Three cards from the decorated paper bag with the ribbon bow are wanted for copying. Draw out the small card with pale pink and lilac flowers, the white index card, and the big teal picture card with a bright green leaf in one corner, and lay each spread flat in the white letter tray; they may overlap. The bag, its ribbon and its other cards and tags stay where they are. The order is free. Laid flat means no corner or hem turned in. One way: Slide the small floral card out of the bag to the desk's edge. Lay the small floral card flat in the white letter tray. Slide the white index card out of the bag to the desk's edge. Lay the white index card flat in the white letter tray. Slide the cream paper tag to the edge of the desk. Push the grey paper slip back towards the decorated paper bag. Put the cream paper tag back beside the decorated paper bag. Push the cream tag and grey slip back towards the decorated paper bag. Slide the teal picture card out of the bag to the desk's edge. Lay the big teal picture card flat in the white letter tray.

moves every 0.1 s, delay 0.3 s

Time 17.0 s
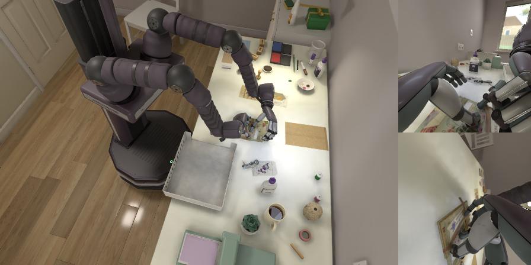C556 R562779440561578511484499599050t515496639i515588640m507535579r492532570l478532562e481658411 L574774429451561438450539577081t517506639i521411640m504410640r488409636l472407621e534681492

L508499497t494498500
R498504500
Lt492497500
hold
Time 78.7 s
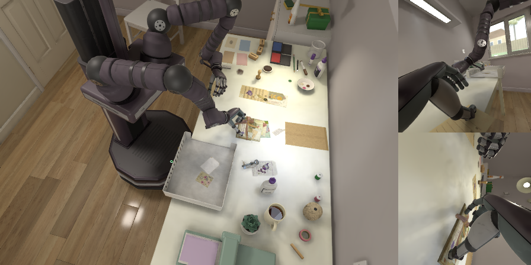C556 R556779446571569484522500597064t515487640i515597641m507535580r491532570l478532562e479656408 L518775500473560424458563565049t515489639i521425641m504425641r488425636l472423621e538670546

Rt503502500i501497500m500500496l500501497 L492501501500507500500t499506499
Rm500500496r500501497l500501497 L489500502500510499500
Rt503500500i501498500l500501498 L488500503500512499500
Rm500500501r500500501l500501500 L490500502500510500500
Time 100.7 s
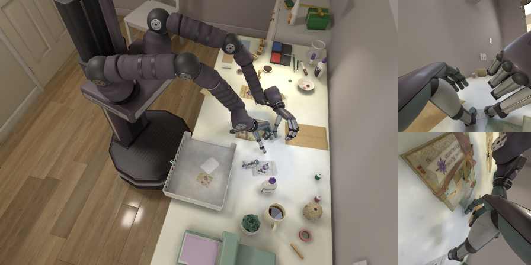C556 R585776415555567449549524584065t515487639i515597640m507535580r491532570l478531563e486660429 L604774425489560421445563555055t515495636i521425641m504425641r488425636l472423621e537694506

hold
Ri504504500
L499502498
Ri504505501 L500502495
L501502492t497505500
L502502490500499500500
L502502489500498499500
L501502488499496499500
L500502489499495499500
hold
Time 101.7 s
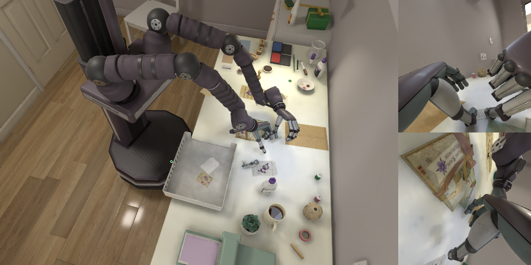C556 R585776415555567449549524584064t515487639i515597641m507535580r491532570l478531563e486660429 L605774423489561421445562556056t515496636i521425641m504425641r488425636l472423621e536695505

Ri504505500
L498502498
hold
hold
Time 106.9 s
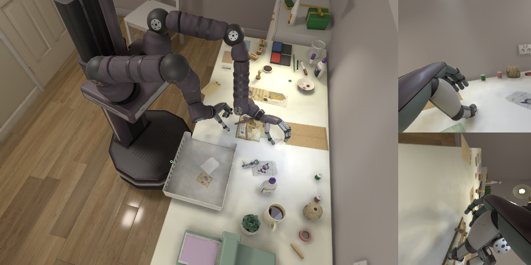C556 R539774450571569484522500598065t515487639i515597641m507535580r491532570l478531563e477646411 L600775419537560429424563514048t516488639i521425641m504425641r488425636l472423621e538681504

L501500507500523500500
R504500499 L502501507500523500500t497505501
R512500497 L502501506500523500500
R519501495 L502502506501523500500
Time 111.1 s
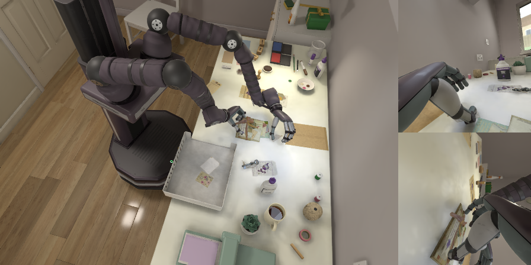C556 R556775446570569484522500598065t515487639i515597641m507535580r491532570l478531563e479651409 L600774422487560421447563557052t515492637i521425641m504425641r488425636l472423621e538693510

Le496521523
Le495523521
R493499501 L498500502e495518520
R483499504 L499495503500498500500e498507518
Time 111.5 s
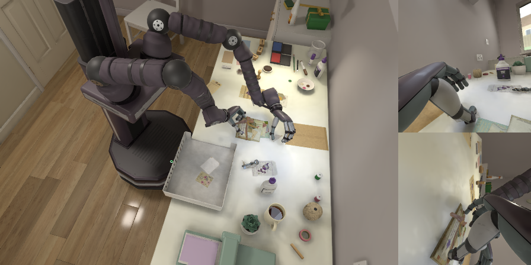C556 R556775446570569484522500598065t515487639i515597641m507535580r491532570l478531563e478651409 L599774422487560421447563557052t515492637i521425641m504425641r488425636l472423621e538697518

R473499506 L500492504500494500500e499499522
R467499508 L502493505500487500500
R465499508 L503495506500482500500
R464500509 L503496507500479500500t501497501
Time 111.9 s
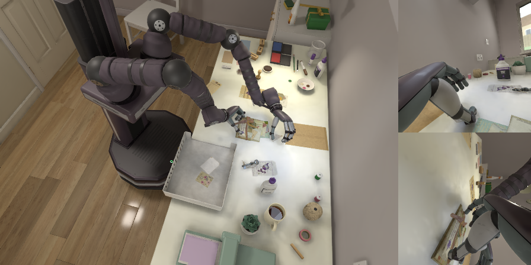C556 R555775446570569484522500598065t515487639i515597641m507535580r491532570l478531563e478651409 L599774422487560421447563557053t515493637i521425641m504425641r488425636l472423621e537702525

R470500507 L502497507500478499500t502493502
R481499504 L502497506500478499500t502492502
R491499501e499500496 L502497505501479500500t502494501
L502498504501479500500
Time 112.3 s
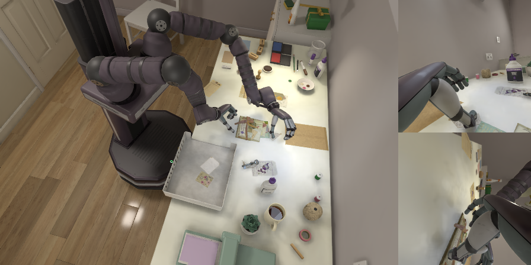C556 R544775449571569484522500598065t515487639i515597641m507535580r491532570l478531563e478648411 L602773424501560420438563546059t512499637i521425641m504425641r488425636l472423621e536702536

L503499505501478500500
L503500505501477500500e504493491
L504500506501477500500e503497489
L504501505501478500500e502501487
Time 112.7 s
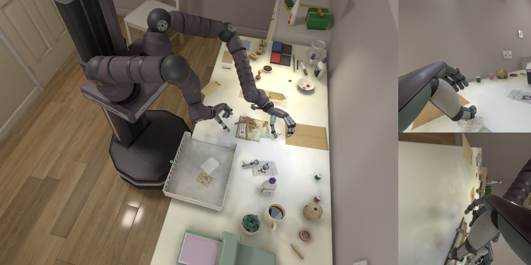C556 R539775450570569484522500598065t515487639i515597641m507535580r491532570l478531563e478647410 L604772426521559422428563529051t515491639i521425641m504425641r488425636l472423621e535703541

L503504504501482500500
L501510502
L500511501
hold
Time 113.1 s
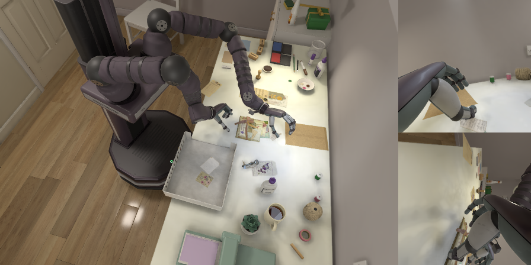C556 R539775450570569484522500598065t515487639i515597641m507535580r491532570l478531563e477647410 L607772428540559430423563510050t515490639i521425641m504425641r488425636l472423621e536701539

hold
hold
L499501497500502500500t498503501
L497501491500506500500
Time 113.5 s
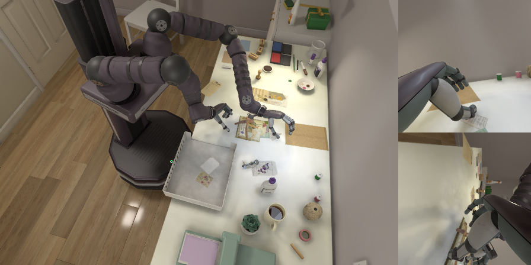C556 R539775451570569484522500598065t515487639i515597641m507535580r491532570l478531563e477647410 L608775429546560435423563503049t516489639i521425641m504425641r488425636l472423621e536704536

L495501485501509500500
L493501480501512500500t498505500
R504499499 L493500479500513500500t498507500
R511499497 L493500478500513500500t498508500
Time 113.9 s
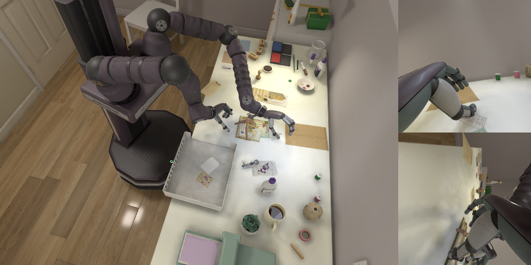C556 R539775451570569484522500598065t515487639i515597641m507535580r491532570l478531563e477648410 L607775428544560433423563505047t516487640i521425641m504425641r488425636l472423621e536704536

R519499495 L492501479500513500500t499508500
R523499494 L492501478500513500500t499508500
R525499493 L492502479500513500500t499508500
R525499493 L492501478500513500500t499509501
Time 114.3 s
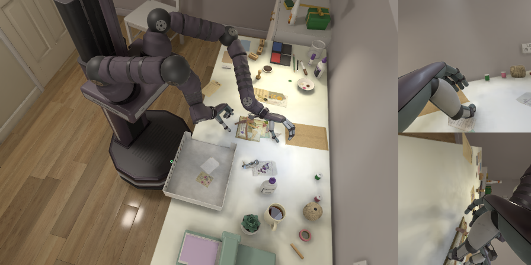C556 R541775450571569484522500598065t515487639i515597641m507535580r491532570l478531563e478648410 L605775421535560428424563516048t514488639i521425641m504425641r488425636l472423621e536703533

R525499493 L491502479500513500500
R524500493 L489502481500513500500e496514494
R520499494 L490503488500513500500t499507500
R512499496 L492502498500514500500
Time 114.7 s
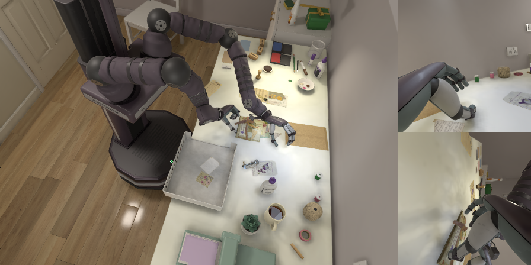C556 R549775448570569484522500598065t515487639i515597641m507535580r491532570l478531563e478649409 L603775414524560424427563527049t515489639i521425641m504425641r488425636l472423621e536705531

L498502508500515500500
L504502515500516500500t500507499
R500499500 L508503520500517500500
L510503521500518500500t497505499
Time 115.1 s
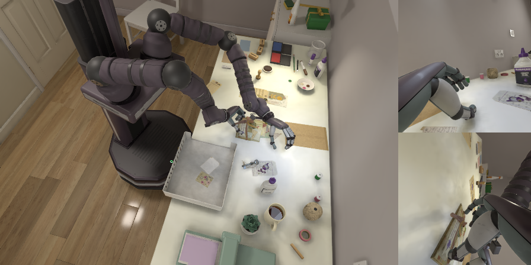C556 R556775446570569484522500598065t515487639i515597641m507535580r491532570l478531563e478651409 L600775411513560421432563537049t515489639i521425641m504425641r488425636l472423621e535708530

L507501517501516501500t496506500
L504501511501511501500t494506500
Lt494507500
L499501503t494507499
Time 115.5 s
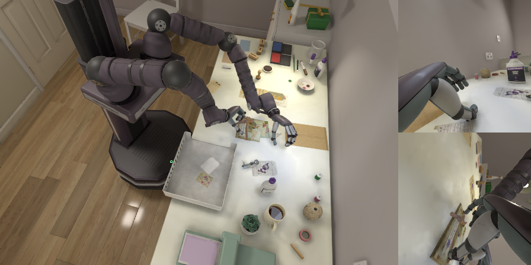C556 R556775446570569484522500598065t515487639i515597641m507535580r491532570l478531563e478652409 L602775416500559420439564547050t519490638i521425641m504425641r488425636l472423621e535708528

Lt494505499
Lt493509499
Lt494506499
Lt493510500
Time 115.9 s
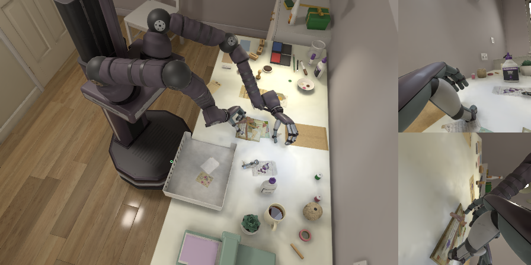C556 R556775446570569484522500598065t515487639i515597641m507535580r491532570l478531563e478652409 L603775418492560420443563553052t517492638i521425641m504425641r488425636l472423621e536706524

Lt494507499
hold
Lt494508499
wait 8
Lt494507499
hold
hold
hold
hold
hold
hold
hold
R488499502 L499497503501499499500
R477499505 L499492504501497499500
R468499508 L500492509500491499500
R465499509 L500494512500485499500e493510539
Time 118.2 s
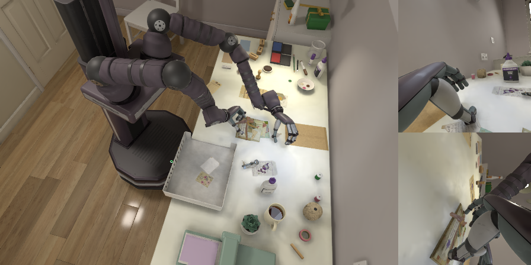C556 R556775446570569484522500598065t515487639i515597641m507535580r491532570l478531563e478652409 L603774418492560420443563553053t515493637i521425641m504425641r488425636l472423621e536706524

R465499508 L499496514500482500500t500501501e486522545
R467499508 L498496514500481500500t503496502e485523540
R475499505 L497495514500481500500t504494502e489512531
L496496513500480499500t504493502e498494518
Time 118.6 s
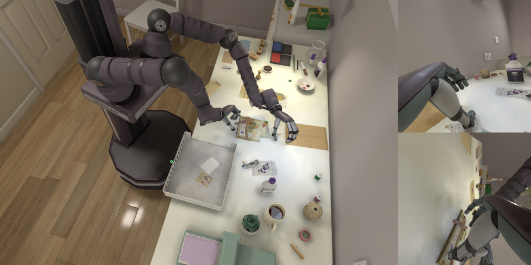C556 R549775448570569484522500598065t515487639i515597641m507535580r491532570l478531563e478649410 L603773420497560420440563550059t510499636i521425641m504425641r488425636l472423621e536706532

L497497513501479499500t503495501
L499499514502478500500
L499501515502478501500
L499501515501478501500
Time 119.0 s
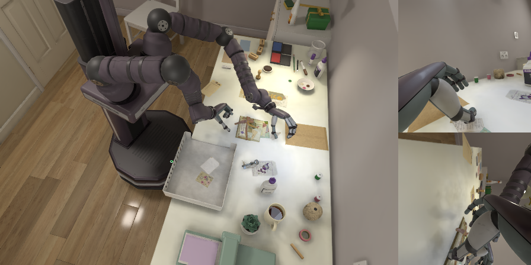C556 R539775450570569484522500598065t515487639i515597641m507535580r491532570l478531563e478647410 L604772425517559421430563532053t514493639i521425641m504425641r488425636l472423621e532710544

L499502513501480500500
L500504511501484500500
L499507507501489500500
L499510504
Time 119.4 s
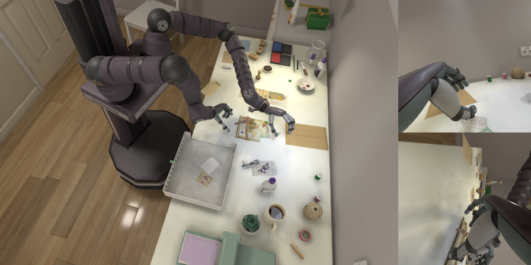C556 R539775450570569484522500598065t515487639i515597641m507535580r491532570l478531563e478647410 L605772430536560428424563515050t515490639i521425641m504425641r488425636l472423621e534705544

L499508501
hold
hold
L499501499t498502501
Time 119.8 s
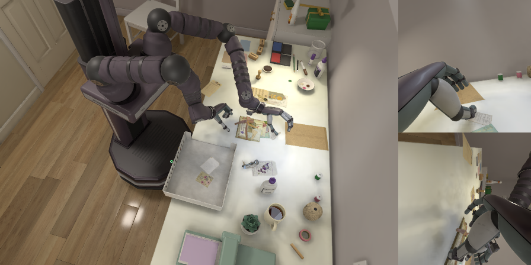C556 R539775451570569484522500598065t515487639i515597641m507535580r491532570l478531563e478647410 L606774433546560435422563503050t515490639i521425641m504425641r488425636l472423621e534706543

L499501496500502500500t498503501
L498501492500505500500t497504501
L497501486500509500500t497505500
L496500482500512500500t497506500
L495500479500514500500t498507500
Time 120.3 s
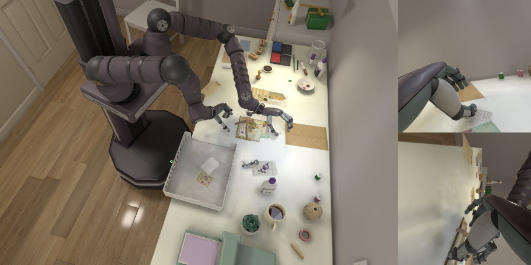C556 R539775450570569484522500598065t515487639i515597641m507535580r491532570l478531563e478647410 L606775433546560435422563503048t517488640i521425641m504425641r488425636l472423621e534706542

L495500478500515500500t498508500
L495501478500516500500t498508500
L495501478500516500500t499508500e497513492
L494501477500516500500e496516492
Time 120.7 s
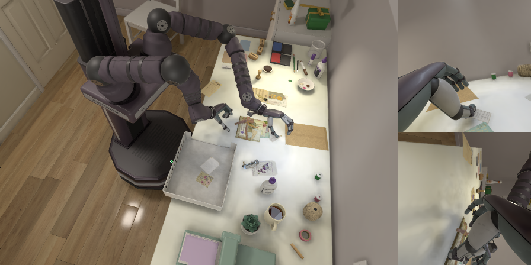C556 R539775450570569484522500598065t515487639i515597641m507535580r491532570l478531563e478647410 L605775429538560430423563512047t515487639i521425641m504425641r488425636l472423621e534706541

L494502477500516500500e495519490
L494502477500516500500t499506500e494520488
L494502477500516499500e493521485
L495502477500516499500
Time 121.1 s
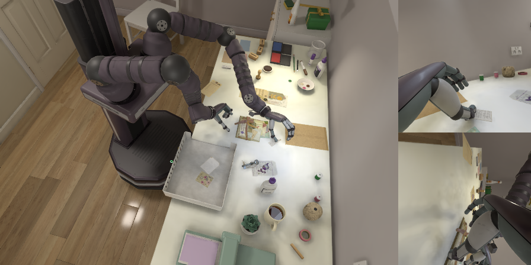C556 R539775450570569484522500598065t515487639i515597641m507535580r491532570l478531563e478647410 L604775421526560424426563525049t515490639i521425641m504425641r488425636l472423621e534708538

L495502478500516500500t499505500
L494502483500512500500t499504499
L495502489t498503499
L496501495500503500500
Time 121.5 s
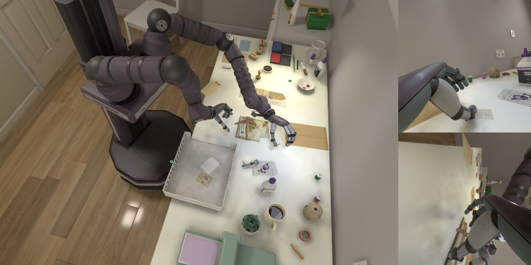C556 R539775451570569484522500598065t515487639i515597641m507535580r491532570l478531563e478647410 L602774414512560421432563538050t515490639i521425641m504425641r488425636l472423621e532713534

L498501498t498502500
Lt499503500
hold
hold
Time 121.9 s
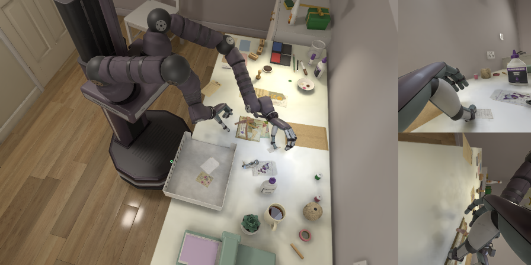C556 R539775450570569484522500598065t515487639i515597641m507535580r491532570l478531563e478647410 L600775410503560420436563545049t515490638i521425641m504425641r488425636l472423621e533713529

hold
Lt498504500
hold
hold
Lt498505500
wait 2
Lt498505500
hold
Lt498506500
hold
Lt498507500
Lt498508500
Lt498509500
Lt498509500
Lt497509500
hold
Lt497509499
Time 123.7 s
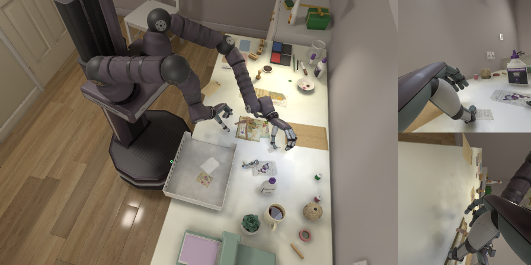C556 R539775450570569484522500598065t515487639i515597641m507535580r491532570l478531563e478647410 L600775409503560420436563545051t515491637i521425641m504425641r488425636l472423621e533713528

Lt497508499
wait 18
Lt496508500
hold
hold
hold
L497502500
L497500500
L496496500501498500500
L495492501500496500500t497511500
L493492501500492499500
L490493499500490499500t499504499
